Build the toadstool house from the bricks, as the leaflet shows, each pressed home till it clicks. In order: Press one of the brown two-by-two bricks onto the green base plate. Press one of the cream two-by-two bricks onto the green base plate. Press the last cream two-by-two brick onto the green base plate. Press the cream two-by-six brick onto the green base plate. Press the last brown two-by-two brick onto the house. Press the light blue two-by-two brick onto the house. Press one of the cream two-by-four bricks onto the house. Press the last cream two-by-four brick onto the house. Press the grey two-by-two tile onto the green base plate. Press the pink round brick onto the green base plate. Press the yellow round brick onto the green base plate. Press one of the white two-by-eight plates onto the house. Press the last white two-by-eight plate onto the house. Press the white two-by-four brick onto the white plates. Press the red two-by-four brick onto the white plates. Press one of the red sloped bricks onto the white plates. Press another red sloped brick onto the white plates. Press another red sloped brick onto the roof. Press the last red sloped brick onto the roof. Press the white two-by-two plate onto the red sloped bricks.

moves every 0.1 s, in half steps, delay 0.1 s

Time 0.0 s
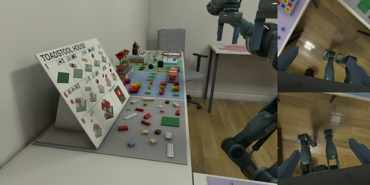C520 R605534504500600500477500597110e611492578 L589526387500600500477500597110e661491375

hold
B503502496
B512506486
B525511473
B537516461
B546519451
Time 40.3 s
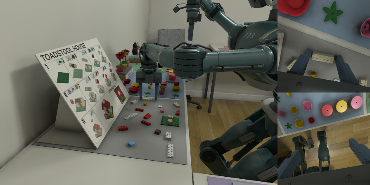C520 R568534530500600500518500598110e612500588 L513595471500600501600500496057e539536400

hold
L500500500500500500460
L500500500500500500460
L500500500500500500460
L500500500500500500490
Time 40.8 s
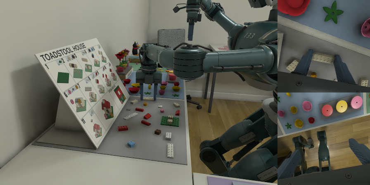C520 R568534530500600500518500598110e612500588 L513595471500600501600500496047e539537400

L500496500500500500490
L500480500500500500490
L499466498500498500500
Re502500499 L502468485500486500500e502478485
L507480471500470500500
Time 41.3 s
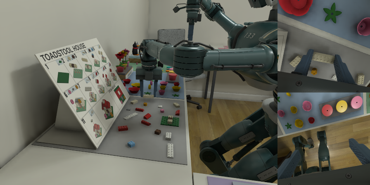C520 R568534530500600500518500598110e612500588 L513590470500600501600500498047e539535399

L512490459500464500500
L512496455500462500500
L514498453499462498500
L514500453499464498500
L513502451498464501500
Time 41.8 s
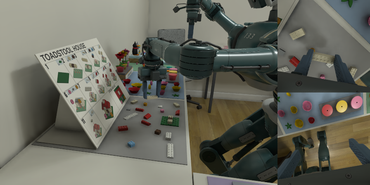C520 R568534530500600500518500598110e612500588 L516588459500600501595499532047e541533389

L513504451498464501500
L514502453499462498500
L512502453499462498500e521496455
L514502453500464500500e522492459
L514502453500464500500
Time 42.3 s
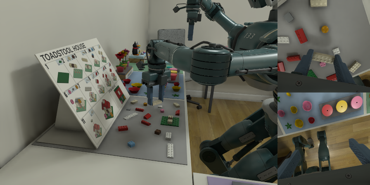C520 R568534530500600500518500598110e612500588 L520588444500600501575499566047e547533374

L513502451499464498500
L511500451499462498500
L514502453498462501500
L514502453498464501500
L513504451499464498500
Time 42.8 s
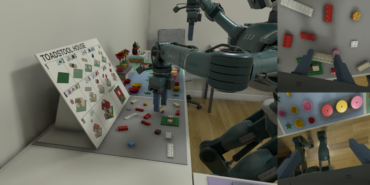C520 R568534530500600500518500598110e612500588 L523589432500600500551500586047e553533364

L512504453499464498500
L510504462500464500500
L508506471500466500500
L504504484500478500500
hold
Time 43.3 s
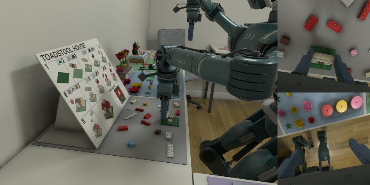C520 R568534530500600500518500598110e612501588 L526590422501600501519499598047e562534355

L500500500
hold
L500502500
L500510500
L499516498
L501516498501500502500
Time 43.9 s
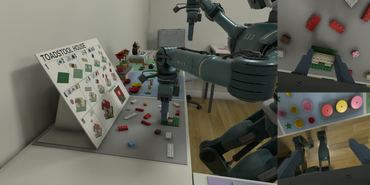C520 R568534530500600500518500598110e612501588 L526591421500600501519499598047e562535355

L502510499
L502506499
L502504501
L501504504
L502502506e495492504
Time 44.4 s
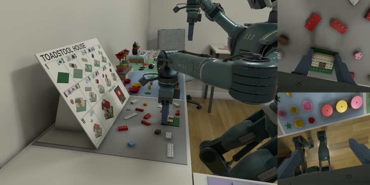C520 R568534530500600500518500598110e612500588 L527594422499600501519499598047e562536354

L500502500
L501502496
L498506494
L499508498
L499510498
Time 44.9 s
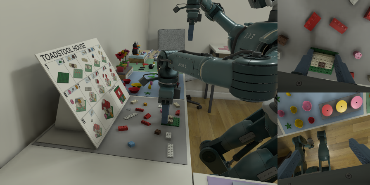C520 R568534530499600500518500598110e612500588 L527594421499600501519499598047e562535354

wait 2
L499506498
L499502498499498498510
L499500498500498500506
L500500500498500501500
hold
L498498501500500500500
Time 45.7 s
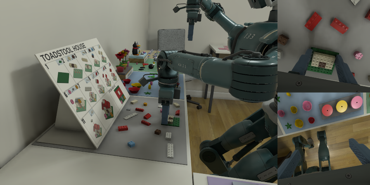C520 R568534530500600500518500598110e612500588 L527594421500600500519500598053e562535354

L500490500
L502480499501502502500
L500484500
hold
hold
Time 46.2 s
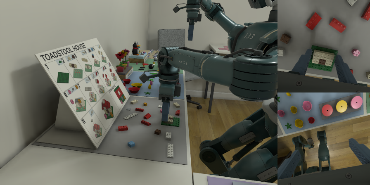C520 R568534530500600500518500598110e612500588 L527591421499600501519500598053e562534354

L500500500500500500478
hold
hold
hold
hold
hold
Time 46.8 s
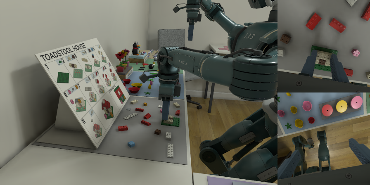C520 R568534530500600500518500598110e612500588 L527591421499600501520500598031e562534354

L500502500
L500510500506500498500
L500520500510500497500
L500524500508500498500
L500530500501500498500
L500532500490500501500
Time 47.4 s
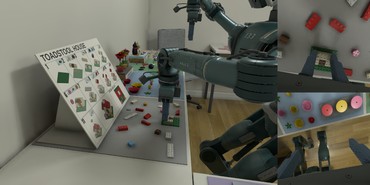C520 R568534530499600500518500598110e612500588 L527592421499600505519495598031e564534353

L500532500482500503500
L500530500486500502500
hold
hold
R496500499 L499516498503500497500
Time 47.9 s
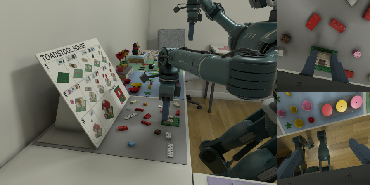C520 R568534530499600500518500598110e612500588 L527592422498600497520504598030e561534356

L499502498507500496500
L500494500
L499486496501502502494
L491486475501512502500
L482490449500524500500
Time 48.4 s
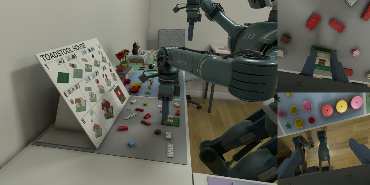C520 R568534530500600500518500598110e612500588 L527590421500600501520500598027e562534354

L474496430498530501500
L473502425498532501500
L475510434500532500500
L482512451500528500500
L491508474498518501500
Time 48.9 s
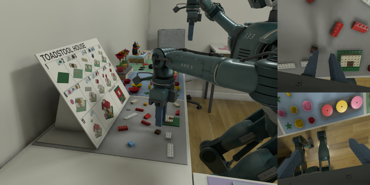C520 R568534530500600500518500598110e612500588 L520590404499600501545500589025e571534347

L497502490
Le498494499
hold
hold
hold
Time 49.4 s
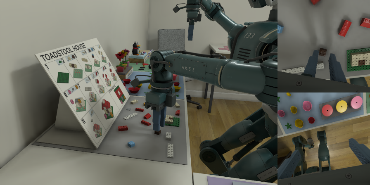C520 R568534530500600500518500598110e612500588 L519591400499600500552501585025e572534346

hold
L501500502
hold
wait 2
L498506499
L495512495501498498500
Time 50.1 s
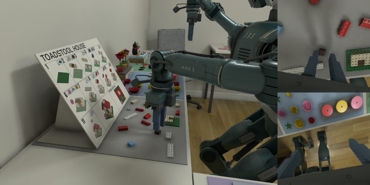C520 R568534530500600500518500598110e612500588 L519591401499600500552501585025e572534346

L495516497
L498518499
L500512500
hold
hold
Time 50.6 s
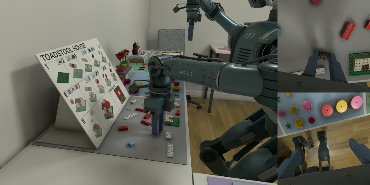C520 R568534530500600500518500598110e612500588 L518595400500600500551500586025e571535347

L502500499500500500475
hold
hold
hold
L500498500
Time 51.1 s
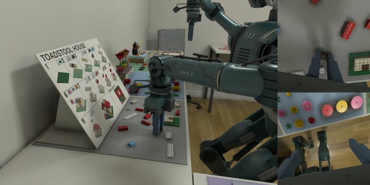C520 R568534530500600500518500598110e612500588 L519595400500600500551500586015e572535347

L498480501
L501464504500498500500
L515468525498488501500
L530480548498476501500
L543494565500470500500
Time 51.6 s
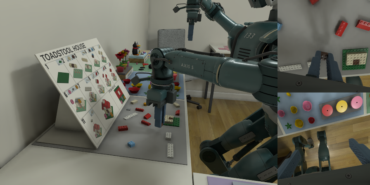C520 R568534530500600500518500598110e612500588 L522588406500600500543500590015e570534348

Re500502500 L549504573502470499500e474494520
L543510567500470500500
L533510551500472500500
L518508528502482499500
hold
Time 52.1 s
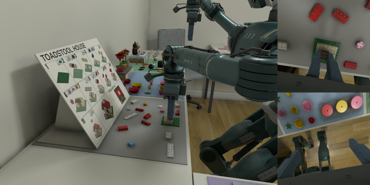C520 R568534530500600500518500598110e612500588 L532590421500600500520500598015e564533353

L500500500
hold
hold
L502502499501500502500
L501504498501498504500
L501506498
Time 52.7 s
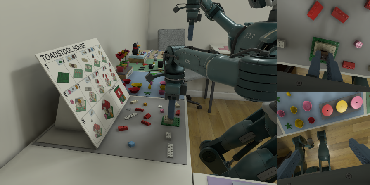C520 R568534530500600500518500598110e612500588 L532590421499600500519500598015e564534352

L500506500
L499504504
hold
L498502501
L497502497
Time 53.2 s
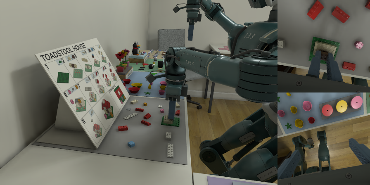C520 R568534530500600500518500598110e612500588 L532591421498600500519500598015e565534352

L498502501
L501502504
L501502502
L499504496
L499508496
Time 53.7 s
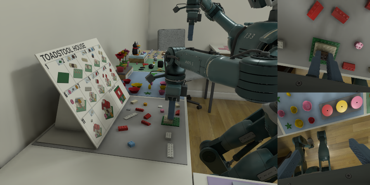C520 R568534530500600500518500598110e612500588 L532591421498600501519500598015e564534352

L499514498
L499520498
L499522498
L499524498
hold
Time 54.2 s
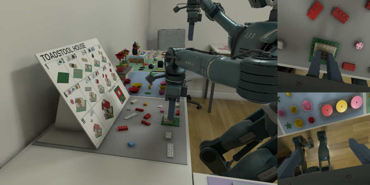C520 R568534530499600500518500598110e612500588 L532591421498600501519499598015e565534352

hold
L501512498
L501504498499500498510
L501500498499500498506
hold
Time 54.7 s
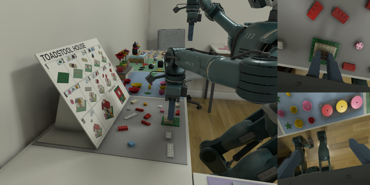C520 R568534530500600500518500598110e612500588 L532591421498600501519499598015e565534352

L499500498
hold
hold
L500498500
L500486500
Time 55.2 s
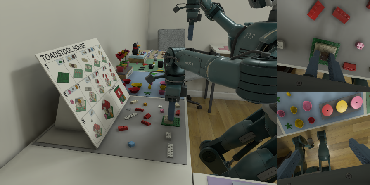C520 R568534530500600500518500598110e612500588 L532591420499600501519500598021e565534352

L495474497500502500504
L477476475500516500500
L455484450500528500500
L438494434500534500500
L430500426498536501500
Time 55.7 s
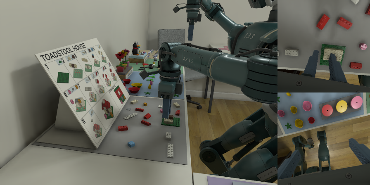C520 R568534530500600500518500598110e612500588 L523586411499600501536499593025e568533349

L429504422498536501500e509494495
L429506422498536501500
L429506422498536501500
L432510426499536498500
L444516441500536500500
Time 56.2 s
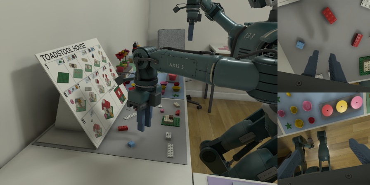C520 R568534530500600500518500598110e612500588 L506588392499600501562500579025e568533349

L459522457498534501500
L477516477498520501500
hold
hold
hold
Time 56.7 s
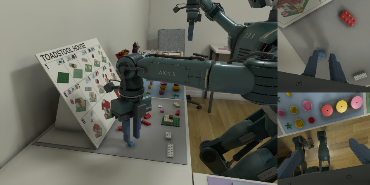C520 R568534530500600500518500598110e612500588 L498591384500600500576500565025e566534351

L497504497501502502500
L494510493
L495516495
L498518499
L500512500
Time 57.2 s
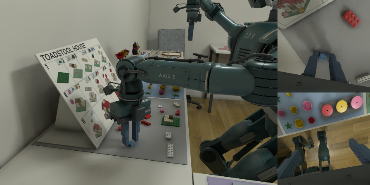C520 R568534530500600500518500598110e612500588 L497593383499600501576500565025e566535351

hold
hold
L501500502500500500475
hold
L500500500
hold
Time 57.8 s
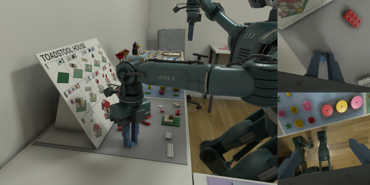C520 R568534530500600500518500598110e612500588 L497594383499600500576500565015e566535351

L500498500
L500482500
L503462503500496500500
L517458522500484500500
L533464545500472500500
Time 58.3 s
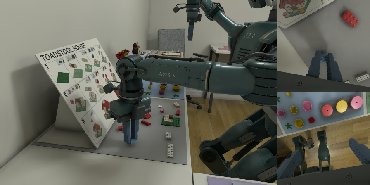C520 R568534530500600500518500598110e612500588 L498590383499600500575500566015e566534351

L549480565500466500500e507488496
L559494577500466500500
L564502582499464498500
L565504584501464498500
L563506584502464499500
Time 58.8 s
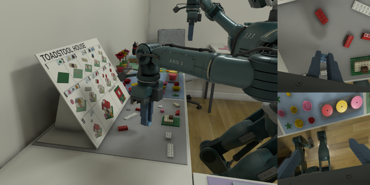C520 R568534530500600500518500598110e612500588 L513586403499600500550501587015e566533351

L560506581502464499500
L552508568502464499500e479498520
L540508553502466499500e482494517
L521504530500480500500
L507502509
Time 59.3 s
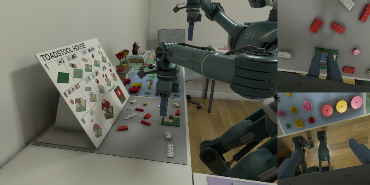C520 R568534530500600500518500598110e612500588 L526588422499600500520500598015e561532355

L500500500500498500500
hold
hold
L501508496501500498500
L501516496
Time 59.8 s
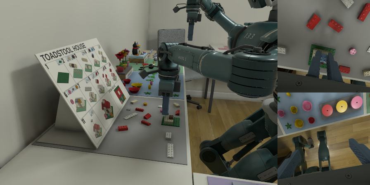C520 R568534530500600500518500598110e612500588 L526588422499600500519500598015e561532355

L503516495
L504510499
L502506499
L500506500
L501504504
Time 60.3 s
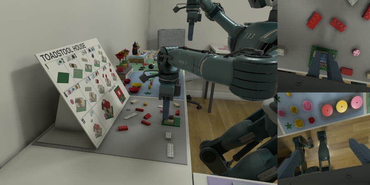C520 R568534530500600500518500598110e612500588 L527591421500600501519499598015e562534354

L502502506
L500502500
L501504496
L501508496
L499514498
